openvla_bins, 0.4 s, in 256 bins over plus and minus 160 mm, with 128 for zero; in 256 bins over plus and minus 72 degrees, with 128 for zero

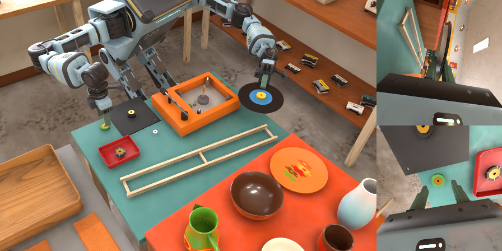R -328 -30 1368, -3 69 72, 57 60 -56, 57. L 297 -149 1401, -27 69 -67, 3 -69 -73, 13. Camera 1030, 3 -69 -72

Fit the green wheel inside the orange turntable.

125 147 149 128 128 128 132 128 128 128 128 128 128 0
